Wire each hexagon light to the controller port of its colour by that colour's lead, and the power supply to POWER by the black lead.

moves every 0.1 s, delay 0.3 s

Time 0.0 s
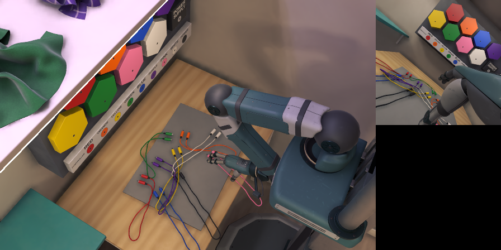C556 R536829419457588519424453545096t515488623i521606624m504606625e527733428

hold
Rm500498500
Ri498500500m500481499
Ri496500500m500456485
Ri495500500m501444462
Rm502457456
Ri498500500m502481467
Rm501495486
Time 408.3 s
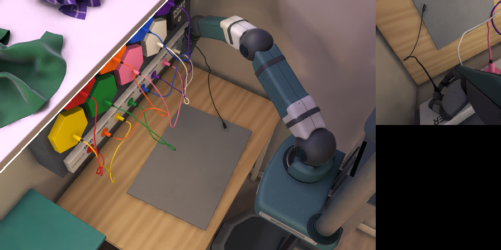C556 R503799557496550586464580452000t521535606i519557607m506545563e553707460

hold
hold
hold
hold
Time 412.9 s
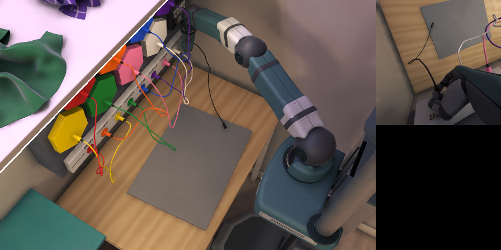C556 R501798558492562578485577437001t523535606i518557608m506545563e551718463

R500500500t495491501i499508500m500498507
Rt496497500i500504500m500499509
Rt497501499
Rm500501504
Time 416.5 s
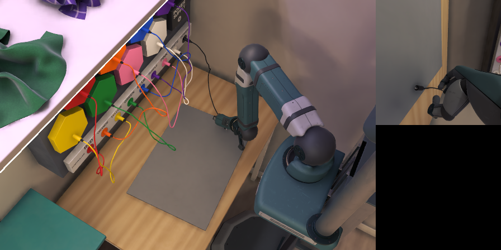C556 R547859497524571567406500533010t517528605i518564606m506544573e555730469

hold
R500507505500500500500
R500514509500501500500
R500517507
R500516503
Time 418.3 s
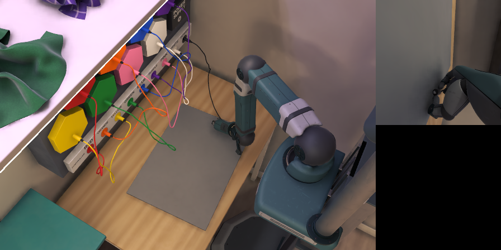C556 R547871499524571566406500534010t517529607i517565608m506544574e556744469

Rt500504500i500497500
Rt500501499i500498499
Rt501503497i501496497m500500497
Rt501505497i501494496
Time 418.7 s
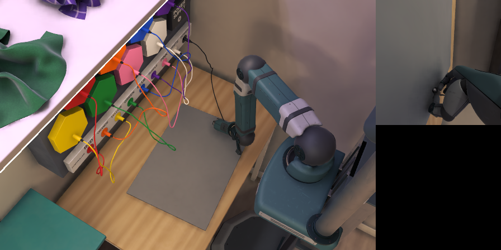C556 R546871499524571567406500534006t517531607i518560608m506544574e556744469

Rt500502498i500497498m500500497
Rt500502500i501497499m500500497
Rm500500497
Rm500500497
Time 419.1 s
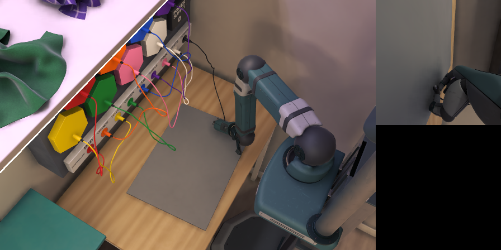C556 R547871499524571566406500534002t518533605i519558607m506544572e556744469

Ri500496499m500500497
hold
Rm500500497
R500500501495503502500t499500500i500497499m500501498
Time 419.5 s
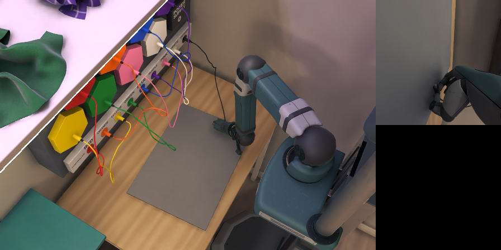C556 R547871499524571567406500534002t518534606i519558608m506544569e556744469

R500500501489508505500i500498499
R501501501483514509500m500500501
R501501501479519512500m500499502
R501501501478523514500
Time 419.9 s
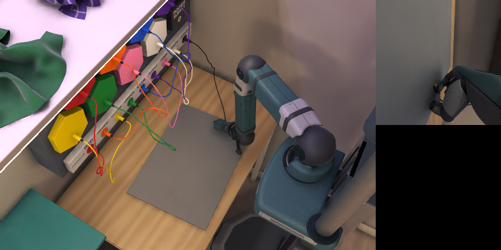C556 R546871499524571566406500535002t518534606i518558608m506544566e556743469

R501501500480526515500
R501501500482527517500
R501501500485529517500
R501501501488529518500
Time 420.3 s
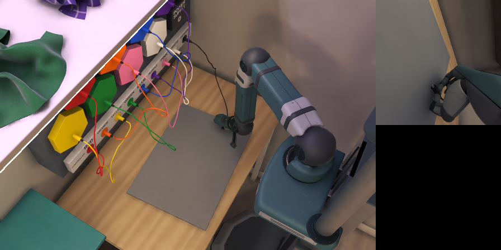C556 R547872498524591534419499559002t517533606i518558608m506544567e558735470

R501500501490530519500
R502500500492530520500
R502501500495529521500
R501501499497528522500
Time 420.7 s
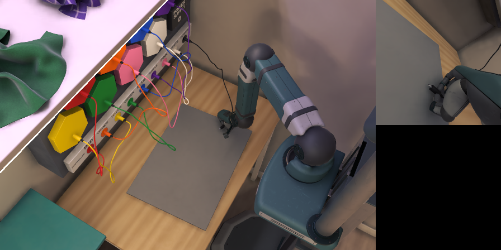C556 R546873497507600505451499587002t517533606i518558608m506543567e560732471

R501501499499527523500
R501501499501525524500
R501502499503523525500
R501501499504518521500
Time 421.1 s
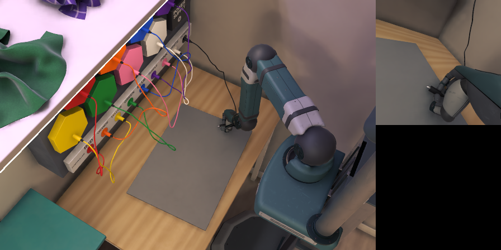C556 R546873497476597499493499600002t517533606i518558608m506543567e563735472

R501501500503512515500
R500501500502506508500
hold
hold
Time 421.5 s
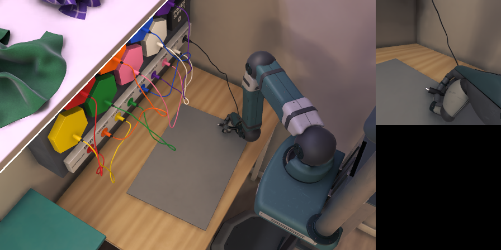C556 R545872497447583515526500597002t517533606i518558608m506543567e564743473

hold
R500499501
R500494501t501502499i501496498m500500501
R500487500t501505498i501493496m500501500
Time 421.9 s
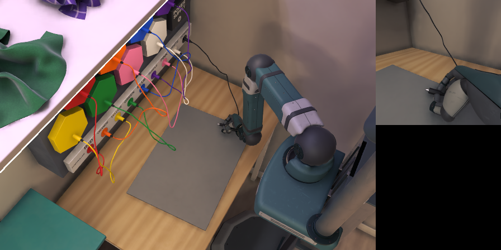C556 R545872497442579519531500595002t517533606i518558608m506543567e564746472

R500475500t502507497i502491495m500501498
R500463500
R500454502499501501500t501509496i502491496m500500497
R500448504497503502500t501511495i502490495m500501498
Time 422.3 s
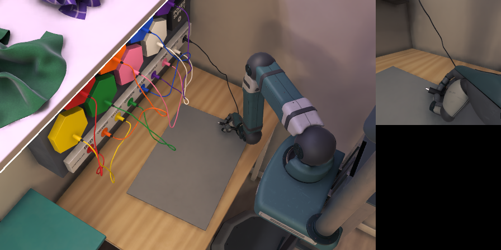C556 R545870497442579519531500595001t518534606i519557607m506544567e564743473

R500443508494505503500t501513494i502489494
R501440511491507503500t501515492i501487492m500501499
R501438513489508504500t502517490i501485490m500500499
R501438513489509504500t503518489i504484489
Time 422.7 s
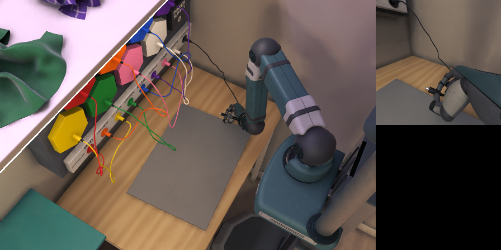C556 R545851498441579519533502594001t518534606i520556607m506544564e565724472

R501438514490509504500t503519489i504483489
R502437514490509503500
R502437514489509503500
R502437514490509503500
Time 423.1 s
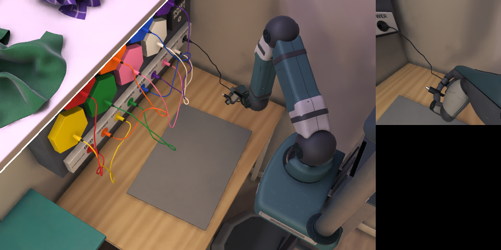C556 R545825503439578514543518588001t518535606i519556607m506545563e570693461

R501437514490509503500
R501438514490509503500
R497440517490508502500
R490444520490507502500
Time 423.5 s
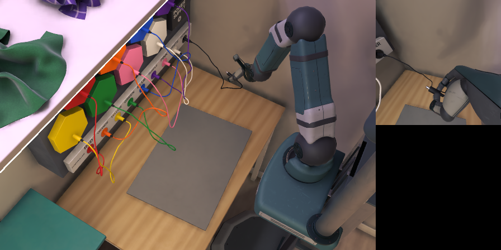C556 R546797509436576512553533578001t518535606i519556607m507545563e578671441

R477456525492504501500
R464470528494500501500
R456486530497496500500
R453497529499494500500
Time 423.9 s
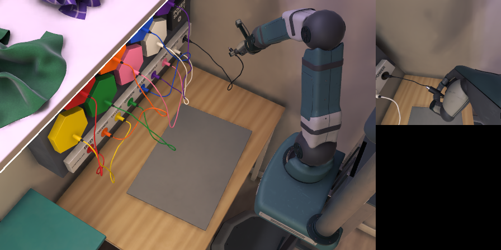C556 R545771516435575509561545565001t518535606i519556607m507545563e583662427

R452503528500494500500
R452504527501494500500
R451504527501495501500
R453504527501495501500
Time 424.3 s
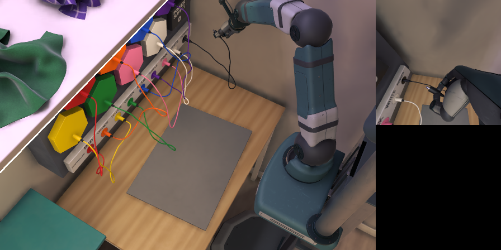C556 R530763527435576503559549564001t518535606i519556607m507545563e577667435

R462504522501496500500
R472503516500497500500
R485502508
R494501502
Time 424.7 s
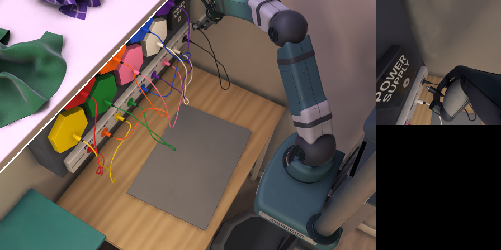C556 R507765540435576497553549569001t518535606i519556607m507545563e566679446

Rt502517490i504484489
Rt501513493i503488492m500500499
Rt501509496i502492495
Rt501508496
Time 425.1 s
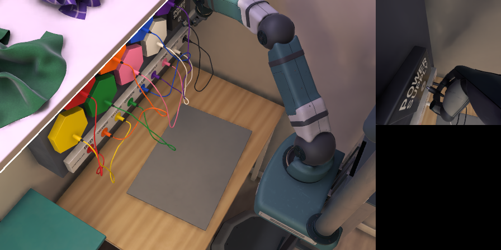C556 R500766544435576494551549570001t518535606i519556607m507545563e562685451

hold
hold
hold
hold
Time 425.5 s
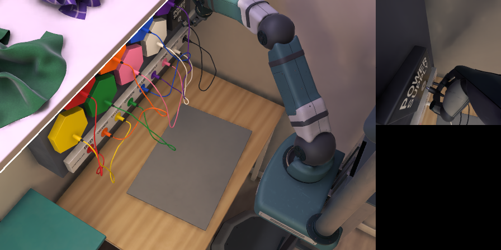C556 R499766544435575495551549570001t518534606i519556608m507545562e562685451

hold
hold
hold
hold
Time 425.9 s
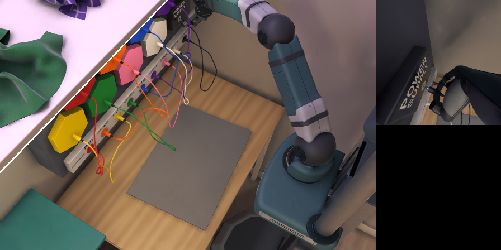C556 R499766544435575495551549571001t518534606i520556607m507545562e562685451

hold
hold
hold
hold
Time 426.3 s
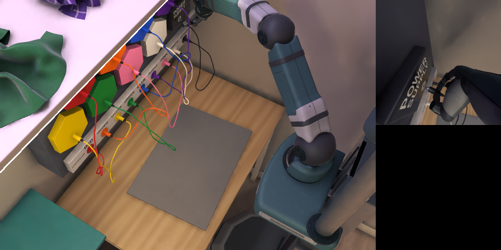C556 R499766544435575495551549571001t518534606i520556607m507545562e562685451

hold
hold
hold
hold
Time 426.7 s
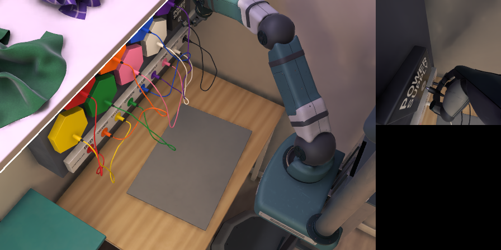C556 R499766544435575495551549571001t518534606i520556607m507545562e562685451

hold
R499500501499502500500
R498501502497503500500
R498501501
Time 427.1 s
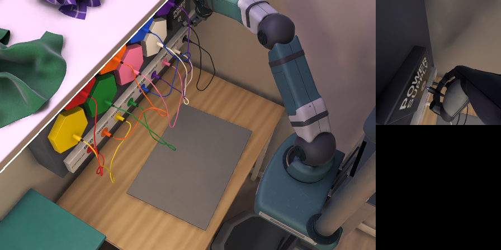C556 R499766544435575495551549571001t518534606i520556607m507545562e562685451

R498500501
R498500501
R498500501
R497500501
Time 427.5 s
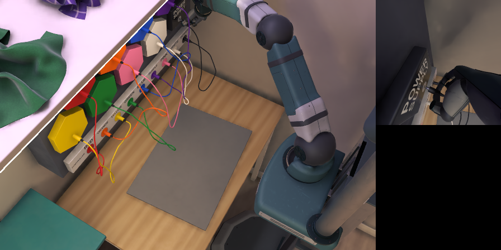C556 R499766545434575494553551568001t518534606i520556607m507545562e561686451

R497499501
R498500502t502509495m500500501
R498500503t502511494i501489494
Rt502513493i501488493
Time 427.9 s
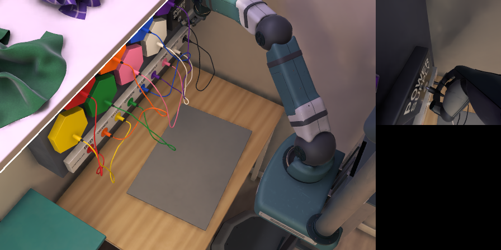C556 R498766545434575494553551568001t518534606i520556607m507545562e561687452

R498498502t503515492i502486491
R499496502t503517491i502484490
R499495503t503519489i502483488
R500495504
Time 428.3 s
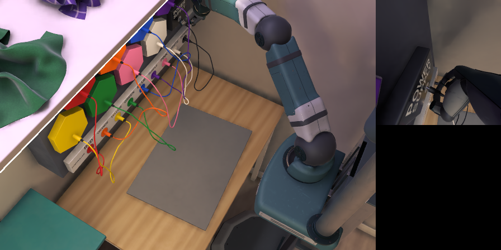C556 R497766545434575494553551568001t518535606i520556607m507545563e561688452

R500494505i504483489
R499495504
hold
hold
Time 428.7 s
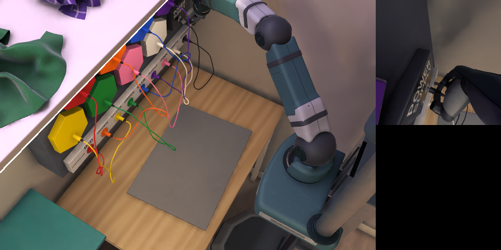C556 R498765546434575494553551568001t517535606i519556607m507545563e561688452

hold
hold
hold
hold
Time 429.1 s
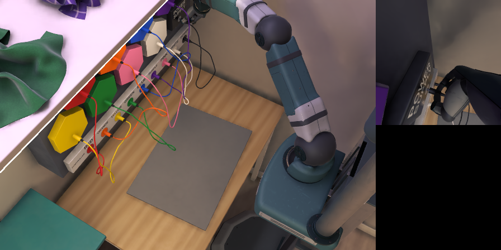C556 R498764546435575494553551568001t516535606i519556608m507545563e561688453

hold
hold
R497497504500501501500
R495496505
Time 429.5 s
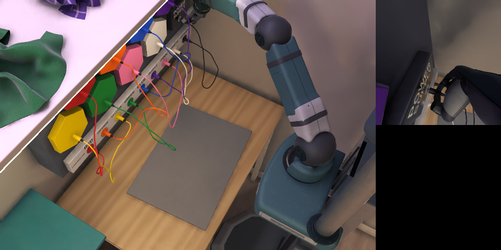C556 R498764546435575494553551568001t516535606i519556608m507545563e561688453

R494497505
R493498505
hold
R494499504
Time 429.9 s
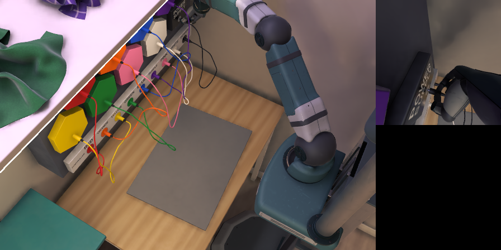C556 R498764546434575494553552567001t516535606i519556608m507545563e560689453

Rt507518489
R497500503
hold
hold
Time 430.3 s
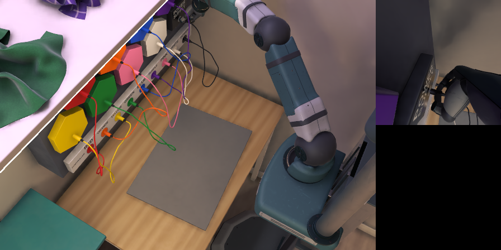C556 R497763547434575495553552567001t515535606i519556608m507545563e560690453

hold
hold
R497500503501500500500
R496500503
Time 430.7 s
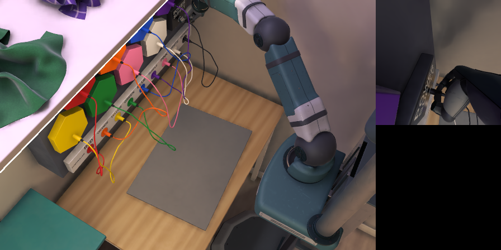C556 R496763547434575495553552567001t516535606i519556608m507545563e560690453

R495500503502499500500
R495500503502498500500
hold
hold
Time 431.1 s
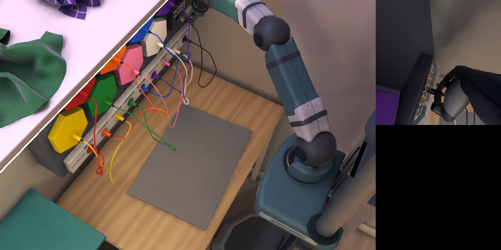C556 R496763547434575495553551567001t516535606i519556608m507545563e560690453

hold
R498500502
R499500500t505514492i503486491
R500500500t502505498i501495498
Rt500499500i500501500
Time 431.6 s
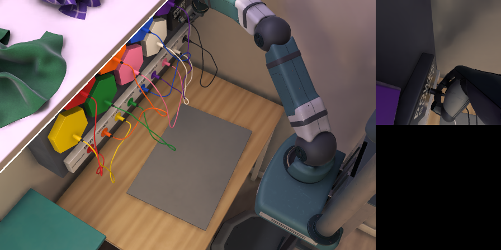C556 R496764547434575495552550569001t516535606i519556608m507545563e560689453

Rt499497500i499503500
Rt499495500i499505500
Rt500490500i499510499m500499505
Rt501494501i499510499m500499506
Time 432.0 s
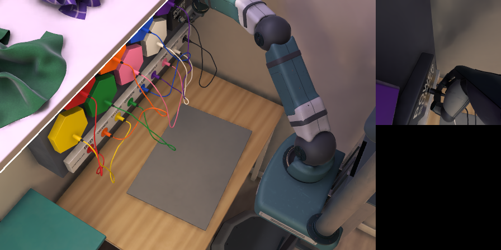C556 R496763547434575495552550569001t516535606i519557608m507545563e560688453

Rt501498501i499505500m500500506
Rt501501500m500500506
Ri500498500m500500505
R500499500t500498500i500501500m500499504
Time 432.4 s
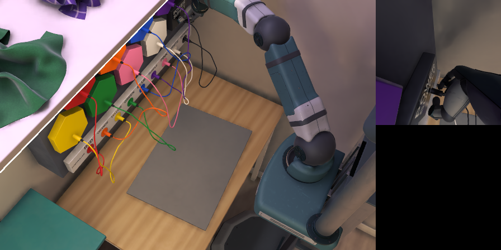C556 R496764547434575495552550569014t516526606i517566607m507544566e560689453

R502497500i500501500m500500502
R505494500t500495500i500505500m500500502
R509490500
R513487500500501500500t499495500i499505500
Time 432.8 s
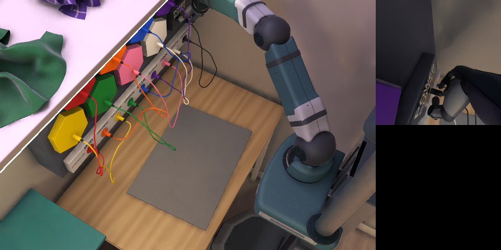C556 R496763547434575495552550569014t517527606i517567608m507544573e560689453

R520491494500503500500t498489507i498513509
R527496487500504501500t498488508
R539499477500505501500i499509506
R549499471500506500500t499495504
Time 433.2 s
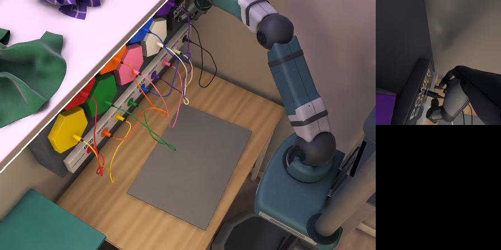C556 R500760547434575496553550569021t517522606i517572608m507544575e562686451

R556499467499506500500t499498502
R558500466499507499500t500499501
R557501467499507500500
R553500469500507500500
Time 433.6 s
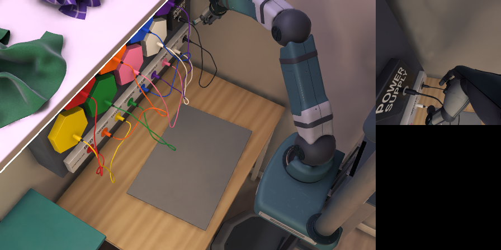C556 R515759539433574502557550565039t515510614i515584616m507544575e571674442

R543500476499506500500
R530500484499505499500
R516501493
hold
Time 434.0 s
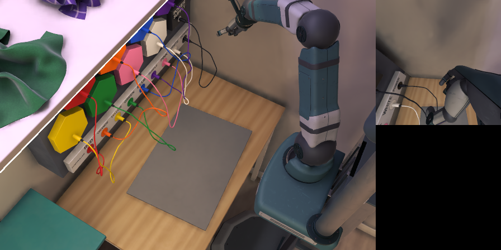C556 R539759525433574509564550559040t515509615i515584616m507544575e582663428

hold
hold
R500499500500500500500
hold
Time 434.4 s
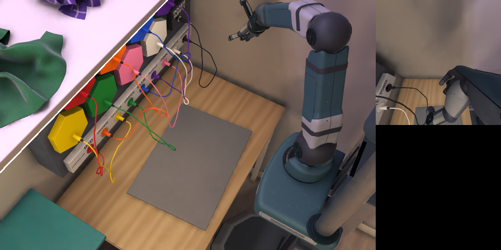C556 R547759521434574511566550555040t515509615i515584616m507544575e585660424

R500500500
hold
hold
hold
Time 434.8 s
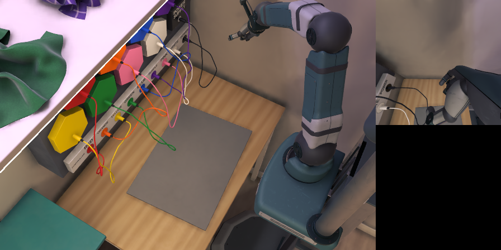C556 R547759521434575511566550555040t515509615i515584616m507544575e585660424

hold
hold
hold
hold
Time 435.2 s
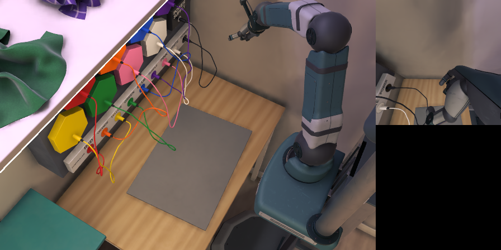C556 R547759521434575511566550555040t515509615i515584616m507544575e585660424

hold
hold
hold
hold
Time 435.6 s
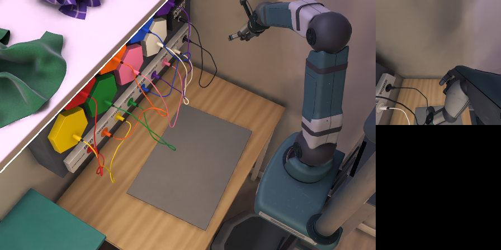C556 R547759521434575511566550555040t515509615i515584616m507544575e585660424

done
